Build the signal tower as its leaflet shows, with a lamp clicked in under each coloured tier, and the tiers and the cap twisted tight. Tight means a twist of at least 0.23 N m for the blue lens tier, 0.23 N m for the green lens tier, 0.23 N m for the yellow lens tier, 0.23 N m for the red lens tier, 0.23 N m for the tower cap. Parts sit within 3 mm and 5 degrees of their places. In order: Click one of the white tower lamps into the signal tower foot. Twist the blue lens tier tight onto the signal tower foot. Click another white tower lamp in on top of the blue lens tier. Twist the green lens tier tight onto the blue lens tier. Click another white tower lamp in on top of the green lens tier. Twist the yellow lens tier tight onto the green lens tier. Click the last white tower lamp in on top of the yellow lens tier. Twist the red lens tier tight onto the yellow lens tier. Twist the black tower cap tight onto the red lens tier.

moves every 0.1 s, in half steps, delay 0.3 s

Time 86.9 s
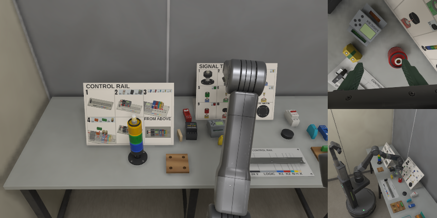C540 R590699477499600499558501581074e557599399

R515534505
R504520501502498500500
R501506496
hold
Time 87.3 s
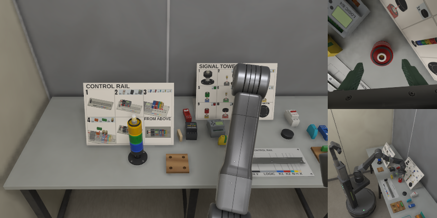C540 R601708481500600499555501584074e564607406

R498498498
hold
hold
R498498498
R496498497
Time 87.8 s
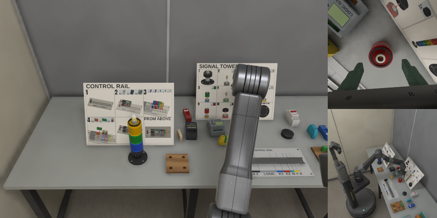C540 R601710481499600500554500584074e565608407

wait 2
R498500498
R497516495
R495536493
R497550495
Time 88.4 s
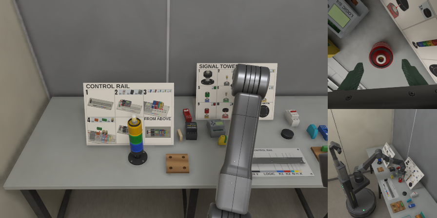C540 R600710481499600500554500584074e564608407

R498552498
R498542498500500498500
R499528496
R499512496
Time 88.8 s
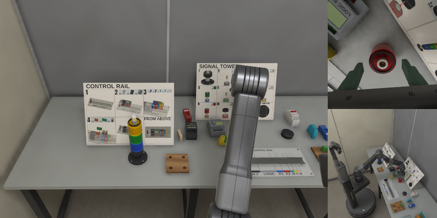C540 R600717480499600500554500584074e565610409

hold
hold
R500498498500500500478
hold
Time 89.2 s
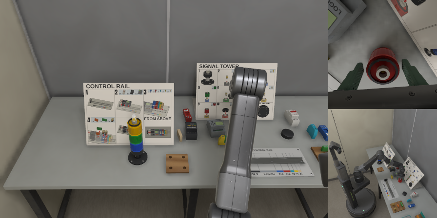C540 R600724480500600500554500584074e565613412

hold
R498498498
hold
hold
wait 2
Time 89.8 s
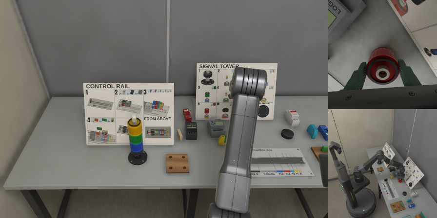C540 R600724480500600500554500584057e565613412

R498498498500500500494
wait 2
R500476498
R500452498
R496430497
R489418494
R466418486500498500500
